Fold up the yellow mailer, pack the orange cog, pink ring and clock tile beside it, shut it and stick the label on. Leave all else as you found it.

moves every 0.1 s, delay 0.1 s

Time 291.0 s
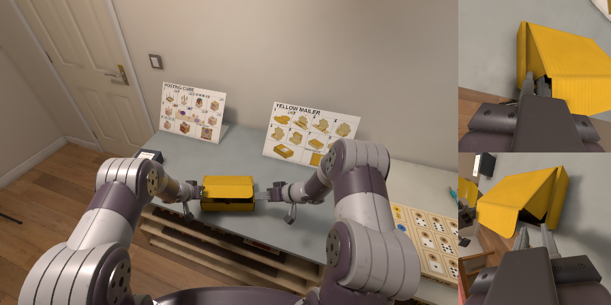C545 R530673366437568538577549541026e560572314 L473684373534580550594471483009e452578308

R494470506509474484540
R490472510509475484540
R486476516509475485540
R481484518508475485511
R477492518508475485500
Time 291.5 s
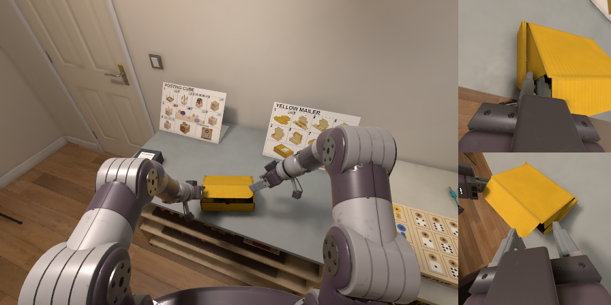C545 R526658371445580522558518580068e553562311 L473684373534580550594471483009e453579308

R473499513509475485500
R470504506509475485500
R469507500509475485500
R472511497509477486500
R483520498506486492500
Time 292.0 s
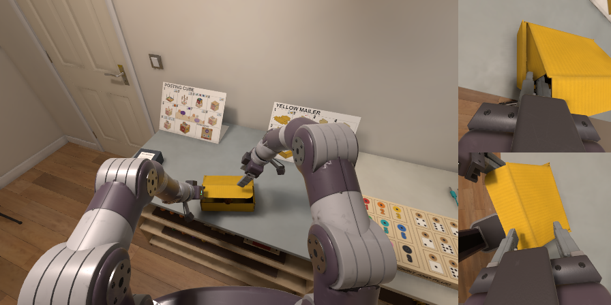C545 R511659376462592512515493599070e540564314 L473684373534580550594471483009e453578308

R494527499
R501519499500500500500
L502499500500501498500
L502499499500506490500
R500501498 L502499497500510482514
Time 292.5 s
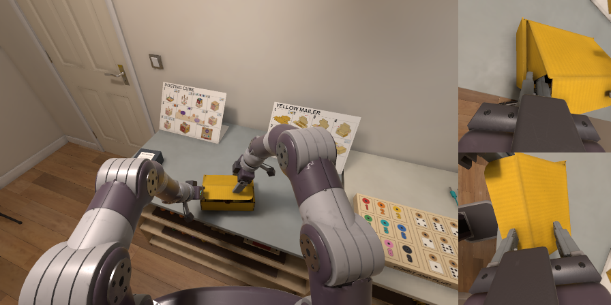C545 R507667376468594512502488599070e535568317 L473684373535579550594470482009e453579308

L501499497500508486500
hold
R501499499
L500498497501501499503
L497495492501503495500
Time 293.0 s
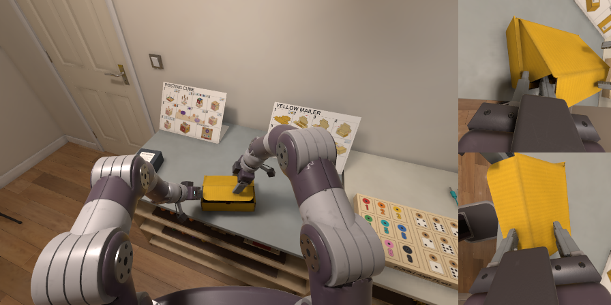C545 R507668376468594512502488599070e536568317 L474684373553572545585455473023e447582313

L492490485500505491500
L484483479500504493500
L480478477
L487485484
hold
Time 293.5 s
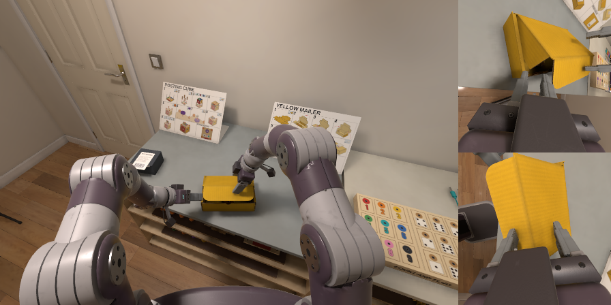C545 R507668376468594512502488599070e536569317 L468678364562566543579447468026e440578308

hold
hold
L500499499
hold
L500498498
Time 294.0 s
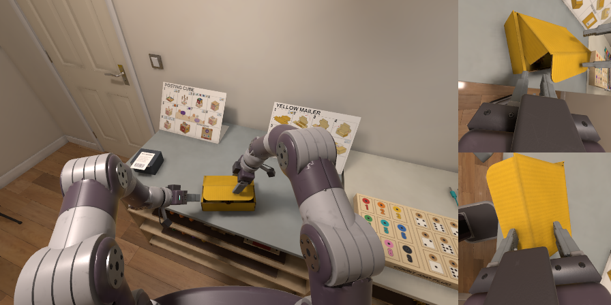C545 R507668376468594512502488599070e536569317 L467676363562566543579447468026e439577308

L501497498
hold
hold
hold
hold
L494491517497500503500
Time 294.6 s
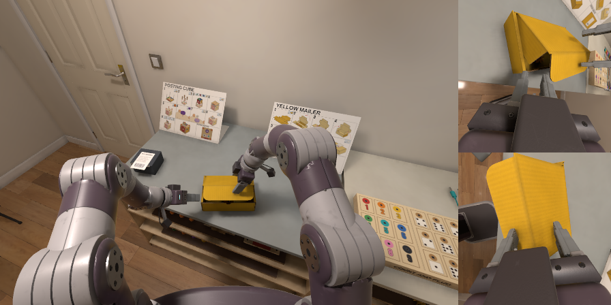C545 R507668376468594513502487599070e536569317 L467676363562566543579447468026e439576307

L490484535494500505500
L493486544493500506500
L498491547493500506491
L504495547493500506500
L510499546493500506492
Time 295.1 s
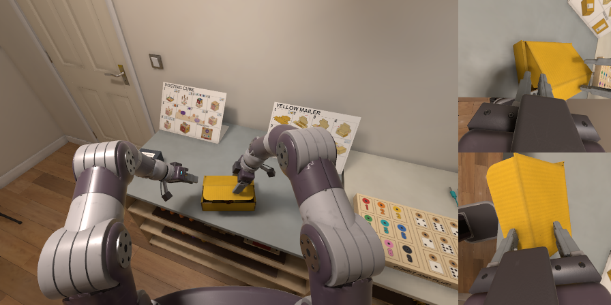C545 R507668376468594512502488599070e536569317 L464670384555576534583451474017e441576316

L518504543494500506500
L526509539494499506497
L532512534494499506500
L535515528494500506500
L539519518495500506500
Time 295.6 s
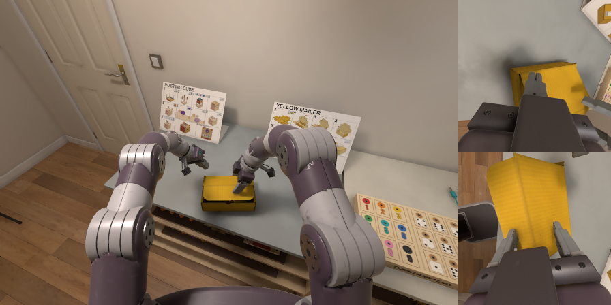C545 R507668376468594513502488599070e536568317 L476675406546586523588458480001e450590330

L543522508495500506500
L544523501497500506500
L541523498500499505500
L526521497500500503500
L509517496
